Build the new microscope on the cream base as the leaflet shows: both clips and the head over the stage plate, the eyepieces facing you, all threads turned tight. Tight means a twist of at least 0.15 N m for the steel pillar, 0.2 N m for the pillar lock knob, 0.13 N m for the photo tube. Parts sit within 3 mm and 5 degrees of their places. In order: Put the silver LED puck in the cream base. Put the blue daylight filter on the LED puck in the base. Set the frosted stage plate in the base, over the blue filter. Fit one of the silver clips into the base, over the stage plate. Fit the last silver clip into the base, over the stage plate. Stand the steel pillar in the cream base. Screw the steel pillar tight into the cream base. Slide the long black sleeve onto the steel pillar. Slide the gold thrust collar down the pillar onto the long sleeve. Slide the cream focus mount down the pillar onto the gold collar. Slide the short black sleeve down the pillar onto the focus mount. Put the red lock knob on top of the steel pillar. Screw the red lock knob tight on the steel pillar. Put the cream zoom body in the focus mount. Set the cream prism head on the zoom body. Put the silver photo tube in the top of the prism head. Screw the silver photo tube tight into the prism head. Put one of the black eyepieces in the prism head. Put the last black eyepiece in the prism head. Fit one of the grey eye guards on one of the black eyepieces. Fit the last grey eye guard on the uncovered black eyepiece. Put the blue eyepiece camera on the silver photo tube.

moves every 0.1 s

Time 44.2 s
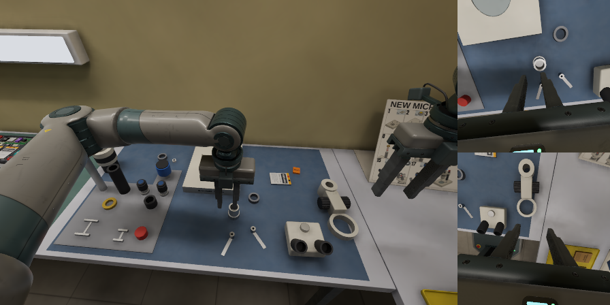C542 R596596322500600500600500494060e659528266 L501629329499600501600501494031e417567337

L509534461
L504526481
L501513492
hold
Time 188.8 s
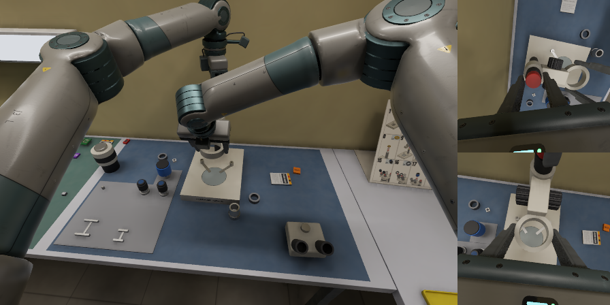C542 R487608373504585553600500491080e562519326 L490588403500600500535500406042e437532337

L500499499500432500500
L500499498500432500500e505498500
L500499498500432500500
L501498498500432500500
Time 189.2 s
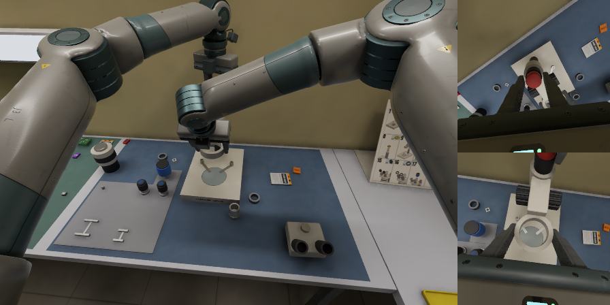C542 R487608373504585553600500491080e562519326 L490588403500600500593500462042e437531337

L501499499500432500500e506498499
L501499499500431500500
L500499499500431500500
L500499498500432500500e504497499
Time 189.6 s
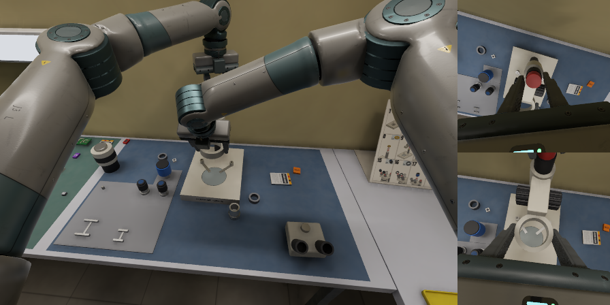C542 R487608373504585553600500491080e562519326 L490588404500600500590500543042e438529337

L500499498501432500500
L501498499501432500500
L501499499500432500500e505497498
L501499499500432499500
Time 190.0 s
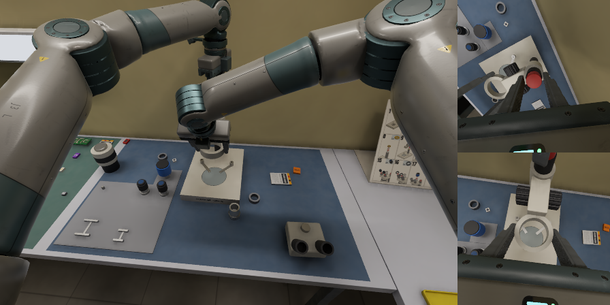C542 R487608373504585553600500491080e562519326 L490588404500600500529500596042e438527336

L500499498500432500500
L500499498500435500500
L500499498500454500500
L500499499501480500483
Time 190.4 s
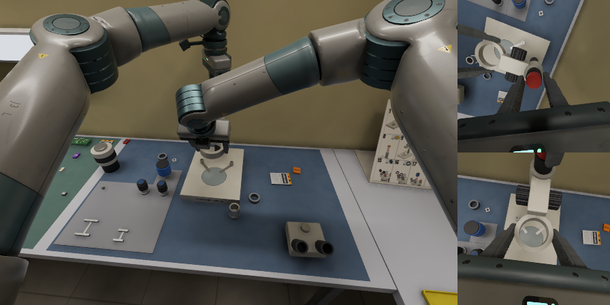C542 R487608373504585553600500491080e562519326 L490588404500600500455500590042e438526336

L500499499501516500500e504500501
L500499498500544500500
L501499498500562500500
L501499498500567500500
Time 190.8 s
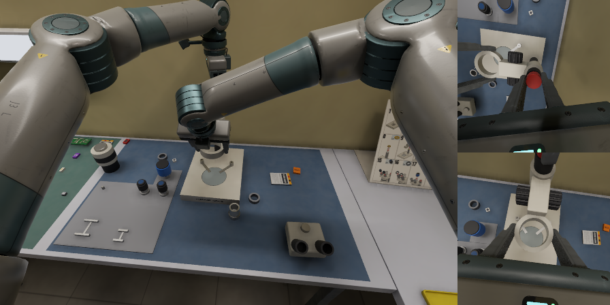C542 R487608373504585553600500491080e562519326 L490588404500600500491500600033e438526336

L501499498500568500500e504508502
L501499498500568500490
L501499498500569500500
L501499498500569500500e504507502
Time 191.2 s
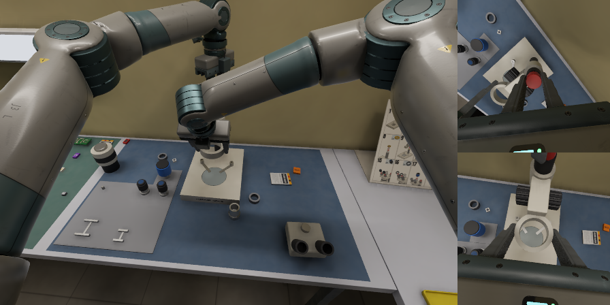C542 R487608373504585553600500491080e562519326 L490588404500600500567500574033e438529336

L500499498500568500500
L500499498500568500500
L500499497500568500500e504506502
L500499497500569500500
